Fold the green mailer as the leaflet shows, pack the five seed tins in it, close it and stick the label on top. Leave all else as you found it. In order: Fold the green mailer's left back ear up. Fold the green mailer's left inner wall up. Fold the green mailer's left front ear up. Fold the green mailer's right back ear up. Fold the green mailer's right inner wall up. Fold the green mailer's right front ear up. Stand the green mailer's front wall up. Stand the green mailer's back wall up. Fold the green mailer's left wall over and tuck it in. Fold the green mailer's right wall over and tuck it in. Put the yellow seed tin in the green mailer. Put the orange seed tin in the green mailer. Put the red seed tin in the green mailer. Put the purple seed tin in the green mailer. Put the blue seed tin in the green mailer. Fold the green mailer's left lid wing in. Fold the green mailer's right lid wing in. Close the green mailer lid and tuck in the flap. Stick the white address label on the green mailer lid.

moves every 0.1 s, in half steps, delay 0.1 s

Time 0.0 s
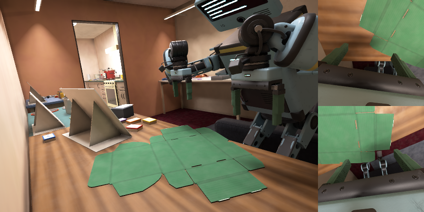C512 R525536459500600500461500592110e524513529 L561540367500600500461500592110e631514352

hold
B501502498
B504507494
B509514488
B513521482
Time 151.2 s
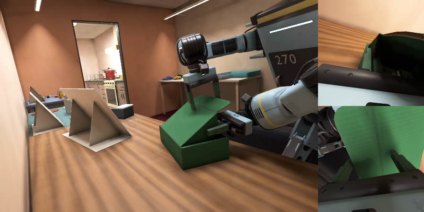C512 R542538417519598505405520474096e551488489 L534555389406510469468488594002e587514337

hold
hold
hold
L510502503501502490500
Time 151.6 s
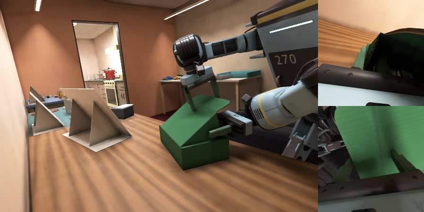C512 R542538418526596507407527474096e551489488 L534555388406509468467488594026e587514337

L528502506501506476500
L538500508502506466500
L540502508504506464500
L540502508504506464500
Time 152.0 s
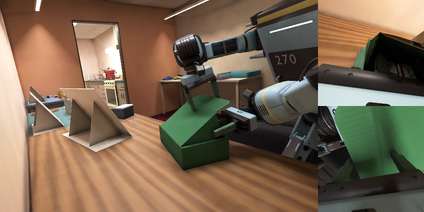C512 R542538418526596507407527474096e551489488 L541555390408527472469493595026e589512332

L542502509504506462500e503486480
L540502504504506462500e503482480
L534500500504506464495e505482476
L529500486508508466500
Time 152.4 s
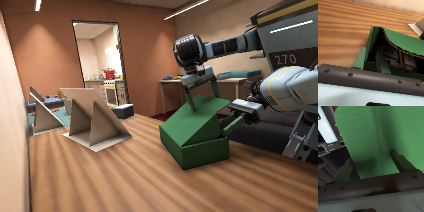C512 R542538418526596507407527474096e551489488 L548555391416550477472497596026e589510329

L524500467516508469494
L515496451524508471500
L506494440526510476496e566456400
L492496443528510476500e568450412
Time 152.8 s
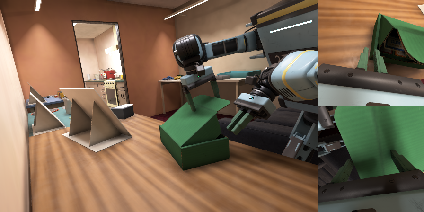C512 R542538418526596507407527474096e551489488 L554554383431572490477491597011e600502309

L477498454528510476497
L460498467528510476500
L447500475528510474494
L441498478526510474500
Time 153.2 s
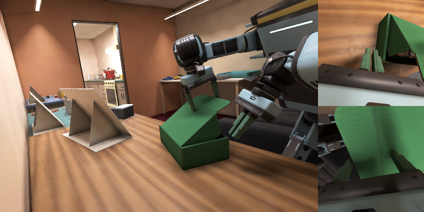C512 R542538418526596507407527474096e551489488 L549554375443582508481477596006e609495300

L441500480526508474500
R500502500 L441502484528508476500
L441506486529510478500e481494513
R500504500 L439510488531510480500
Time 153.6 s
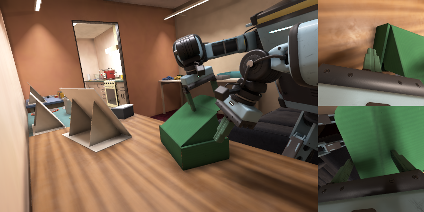C512 R542538418526596507407527474096e551489488 L534555370463588531481461590000e608491300

L436516492531510480500
R498504500500500500500 L438520494531510480500
R498504500 L440518496529510482500
L446516495527508484500
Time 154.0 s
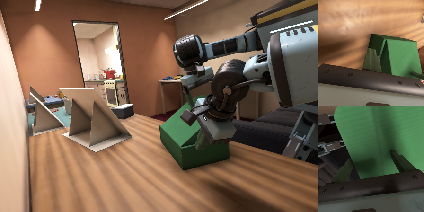C512 R542538418526596507407527474096e551489488 L522557368477583550481446582000e602496306

L454514495523506487500
L460512496519506489500
L468510498515504491500
R500502500500500500500 L482506499
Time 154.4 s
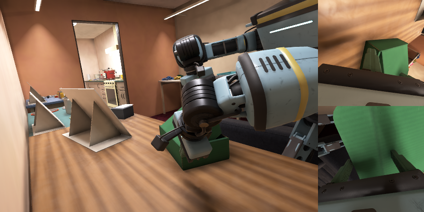C512 R542539418526596507407527474096e551489488 L512560367489575565478434572000e592503320

L494502498502500500500
hold
hold
L494506532
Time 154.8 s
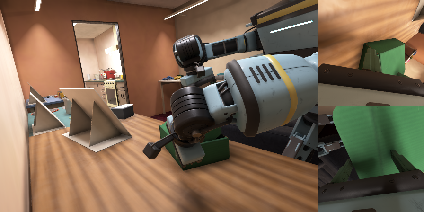C512 R542539418525596507407526474096e551489488 L509561367491572568478432570000e589504325

L486512567
L482514589e473502548
L480512591
L484510591
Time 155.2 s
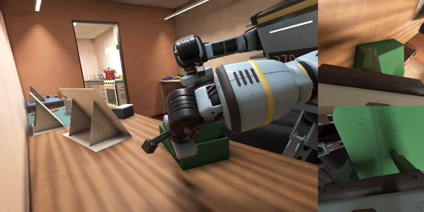C512 R542539418525596507407526474096e551489488 L507563379491573568478432570000e586505331

L488512589
R496502498502502496500 L491508574
R490502497502502492500 L497504552
R486506495500500498500 L498502526
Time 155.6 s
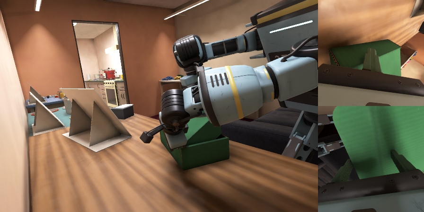C512 R541539418526596507407527475096e551489487 L504565398491573568478432570000e582506343

R482510495498500506500
R484516497495500518500e499494512
R486522497492502530500
R488522497492502534500
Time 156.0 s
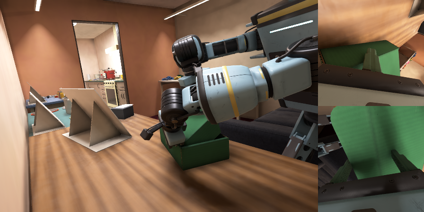C512 R540539417523597506406524474099e551489487 L503565401490573568478432570000e581506345

R488522497490502533500
R486524497490502535500
R486524497490500537500
R484524497490500535500
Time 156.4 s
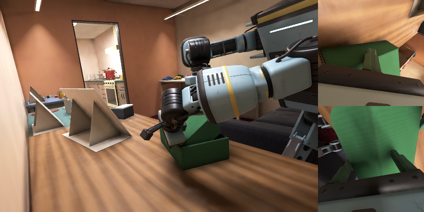C512 R539543417499600500403499474098e551489494 L503565401489573568478432570000e581506345

R482524495490500531500
R480526495492500528500
R476528493493500524500e500506504
R470528492495500518500
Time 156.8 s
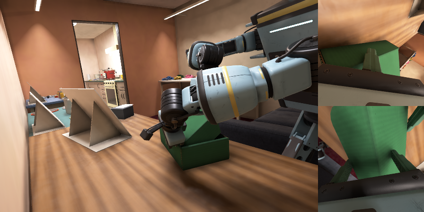C512 R537548416476597493406475475097e551491497 L503565401490573568478432570000e581506345

R466526492
R462526492502500496500 L504500502500502498500
R462526492505500486500
R474518494503500488500
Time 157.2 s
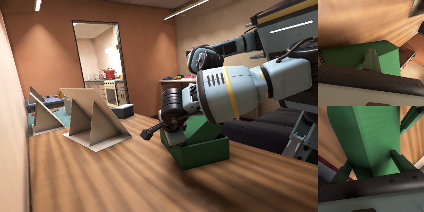C512 R530552414470595492408469475097e551492496 L503565401490573568478432570000e581506345

hold
hold
hold
hold
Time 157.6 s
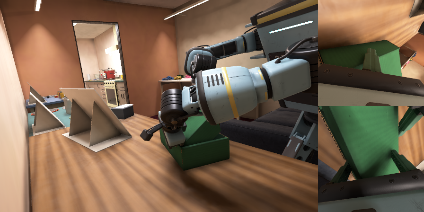C512 R527554413473596492407472475097e551493494 L504566401490573568478432570000e581506345

hold
R502512500503500488500
R504518500505498482503 L504498496
R508522500507498476497 L503494478
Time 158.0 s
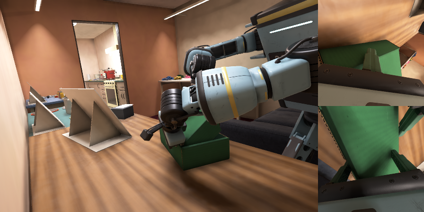C512 R527554413477597493406476474099e551493493 L504565401491573568478432570000e581506345

R514524503508500472504 L503486456
R520524505510500469500 L502478438
R516518505510500469500 L502476430e509482458
R516516505512500461500 L502480438
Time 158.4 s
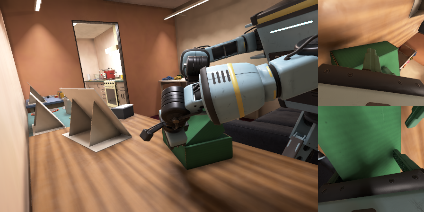C512 R528555413489599496404488473107e551494490 L505563393491573568478432570000e583505339

R508506504513500457500 L501484452
R504504504513500455500 L500492474
R504508504515500455477
R496516502513498459500 L496502500
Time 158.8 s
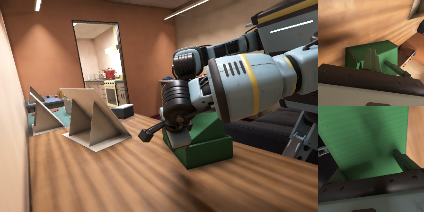C512 R528552413514599503405515473107e552493480 L505559382491573568478432570000e584503333

R490528499510500467473
R494544502505500488500
R502556504500500508472
R510560507497500516500e498520532
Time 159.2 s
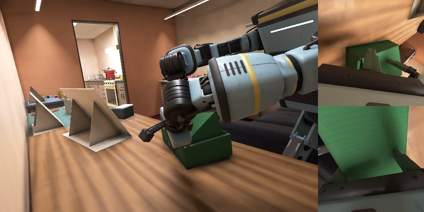C512 R525551412520598505406521474107e552493476 L506559383491573568478432570000e584503334

R512556507497500516500
R510552505497500512500 L496500498
R508548504498500508500
R508540504500500498500
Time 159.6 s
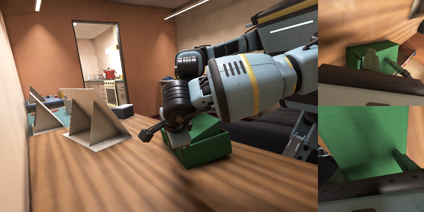C512 R526557413496600498404496473106e552494486 L505559383491573568478432570000e584503333

hold
hold
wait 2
R506528504
L494504498
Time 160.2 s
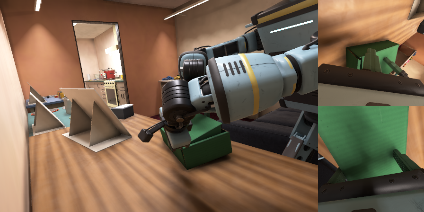C512 R526558413490599497404489473106e552495488 L505559382491573568478432570000e584503333

hold
L494504500
hold
hold
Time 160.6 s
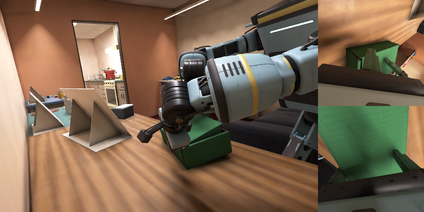C512 R526558413490599496404489474106e552495488 L505559382491573568478432570000e584503335

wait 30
R508526504505498484500
hold
hold
hold
hold
hold
hold
hold
hold
hold
hold
hold
hold
hold
hold
hold
hold
hold
hold
L502476502492498503500
L510450507486494507500
L529444514485494509500
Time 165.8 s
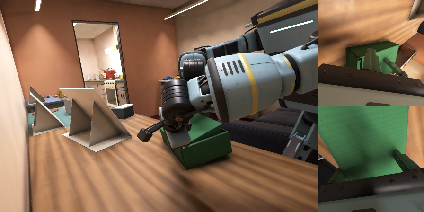C512 R526558412490599496404489474106e552495488 L505555383489575565478434572000e586499328

L551458523490496507500e530460432
L566470530494496504500
L580486533
L588496536
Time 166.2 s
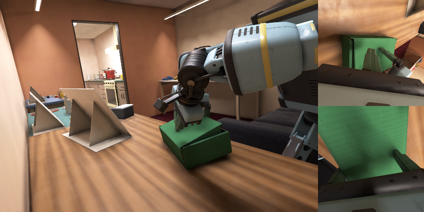C512 R526558412490599496404489474106e552495488 L515547387483579559479439576000e591493317

L590500538500502500500
R508522504505498486514 L572512531e522492473
R506514504505498490500 L541532519e511504489
R504504502502500492500 L518540507e504514498
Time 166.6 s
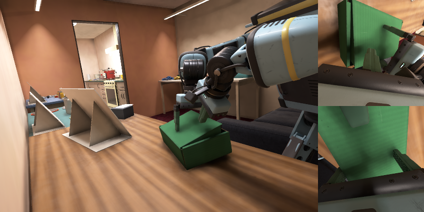C512 R526559413490599497404490473110e552495488 L534547395482579559479439576000e597491309

R508496502 L512530505
R512486507 L510516503
R515472509 L508514500
R509456515500500498494 L506512502
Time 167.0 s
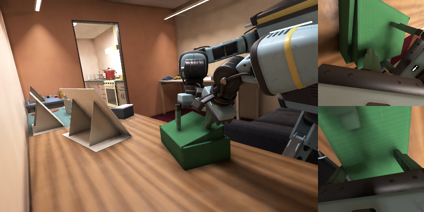C512 R528558413492600497404491473110e551494489 L537552396482579559479438576000e598493308

R502444524e496464526
R498444528500500498490
R496450526
R499470520 L500504500
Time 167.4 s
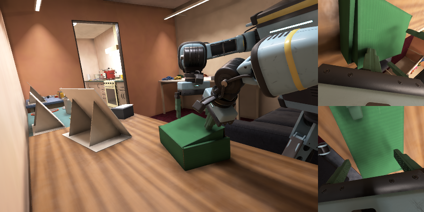C512 R529545418493600497404492473109e551487496 L538553396483579559479438576000e598493308

hold
R500498502
hold
hold
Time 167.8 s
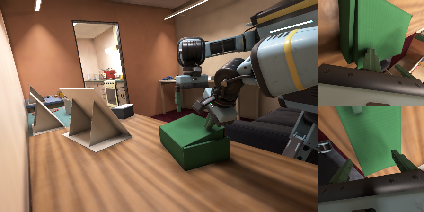C512 R529542420493600497404493473100e551486497 L538553396483579559479438576000e598493309

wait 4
R500504498
hold
hold
R500500500
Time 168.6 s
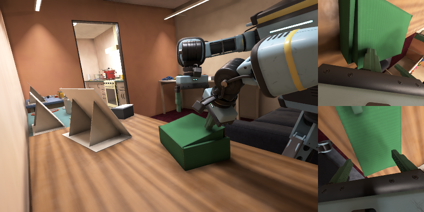C512 R529542420493600497404493473100e551486497 L538553396483579559479438576000e598493309

hold
L500504500
L502518500
L504532500
L504536500
L502530500
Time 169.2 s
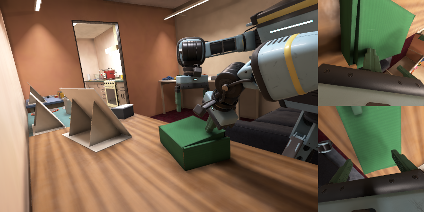C512 R529542420493600497404493473100e551486497 L538557396483579559479438576000e599495309

L500524500
L500516500
L500512500
hold
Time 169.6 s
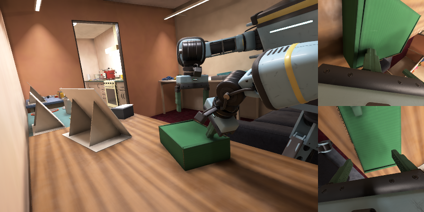C512 R529542420493600497404493473100e551486497 L538561396483578560479438576000e599497309

hold
hold
L498482494
L499454488494500498500
L497452482484500501500
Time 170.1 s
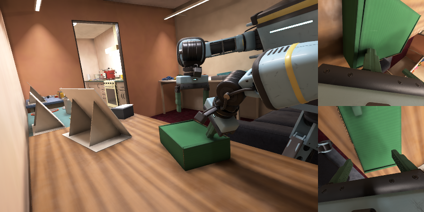C512 R529543420493600497404493473100e551486497 L538558395483579559479439576000e599495308

L500472474470500502500e484448505
L498488468464500502500e479448511
L496490464464500502500
L498494462464500500500
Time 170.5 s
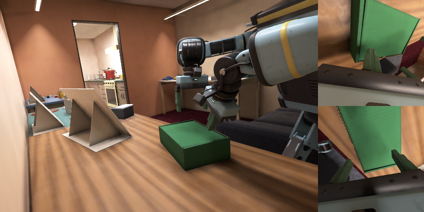C512 R529542420493600497404493473100e551486497 L538553390482588543480453586000e596487309

L496492462464500502500
L496492464464502502500
L498492464464502502500
L498494464464500504500
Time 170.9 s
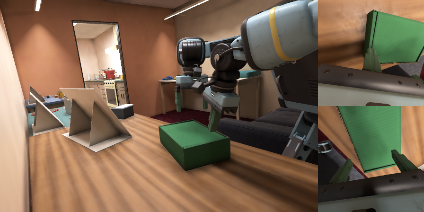C512 R529542420493600497404493473100e551486497 L537551381481597515481481596000e592478313

L498494466466500504500
L499496480478500501500e487478519
hold
hold
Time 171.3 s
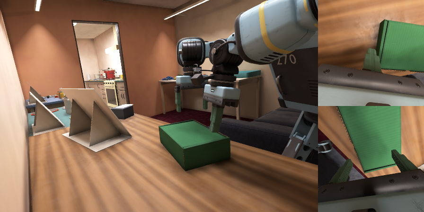C512 R529542420493600497404493473100e551486497 L537550376479598496481500598000e590474316

L500500500
hold
hold
L502500500
L502498500
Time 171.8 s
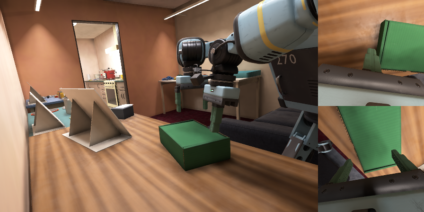C512 R529542420493600497404493473100e551486497 L537550376480598496481500598000e590474317

L502498500
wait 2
L500500500
B501499500
B502497500
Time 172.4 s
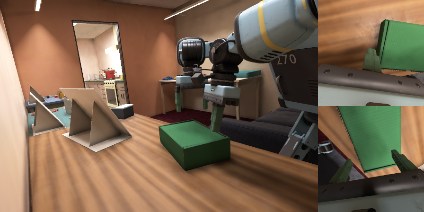C512 R529542420493600497404493473100e551486497 L537549376480598496481500598000e590474316

B504494499
B505491499
B507489498
B508487498
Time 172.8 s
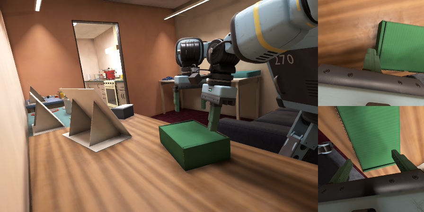C512 R526542423493600497404493473100e548486500 L535549378480598496481500598000e587474320

B510484497
B511481497
B512479497
B514478497
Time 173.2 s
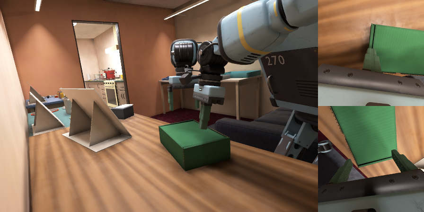C512 R522542429493600498404493474100e544486506 L530549384480598496482500598000e582474325

B515476496
B516473496
B518471495
B519469495
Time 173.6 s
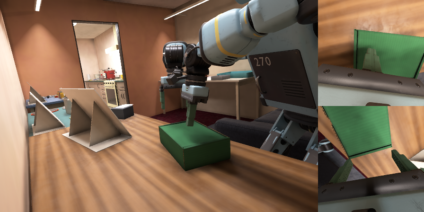C512 R513542440493600498403493475100e537486516 L521549395480598497483500599000e572474335

B520468495
B520467495
B521465495
B522464494
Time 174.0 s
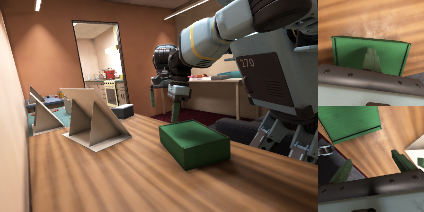C512 R502542454493600498403493477100e527486530 L509549409480598497485500599000e560474348

B523463494
B524462494
B524461494
B524460494
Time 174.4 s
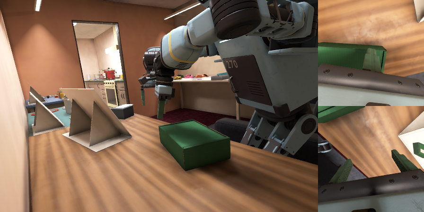C512 R490542471493600498403493478100e516486547 L496549426479598497486500599000e546474364

B524460494
B524460494
B524460493
B524460493
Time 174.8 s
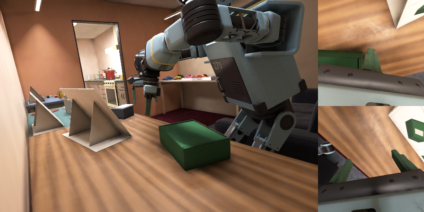C512 R477542490493600498402493480100e505486564 L482549445479598498488500599000e531474382

B525460494
B525461494
B524462494
B523462494
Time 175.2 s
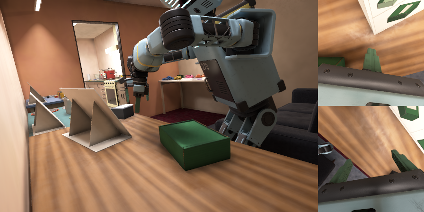C512 R463542511493600498402493482100e491486587 L467549465479598498490500600000e513474404

B522463494
B521464494
B521465495
B521466495
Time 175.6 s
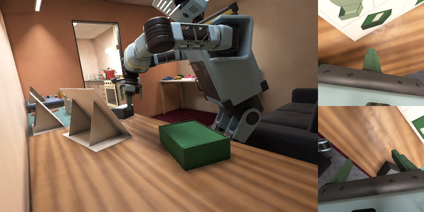C512 R453542526493600498402493484100e484486600 L457549481479598498492500600000e503474416

B520468495
B518470495
B517472496
B516474496
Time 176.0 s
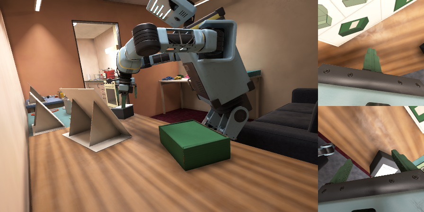C512 R444542541493600498401493485100e475486615 L447550496479598499494500600000e492474431

B515476496
B514478496
B513480497
B511482497
